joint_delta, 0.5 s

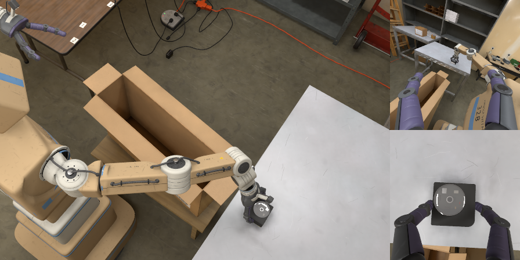R joints 95 56 -124 30 -65 5 -112, 364 -765 962, 1 -41 -91, -100 -3 0, 76, tips 0 -49 146, 0 44 146. L joints 102 35 -33 128 -63 12 -119, 278 11 1414, 19 -95 -26, -90 -27 34, 126, tips 0 75 146, 0 -74 147. Torso joints 560. Camera -148 -763 2411, 40 23 -89, 57 -82 5

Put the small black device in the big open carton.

R588533520605428422527483t500537492i500451484 L500501501501500501501500
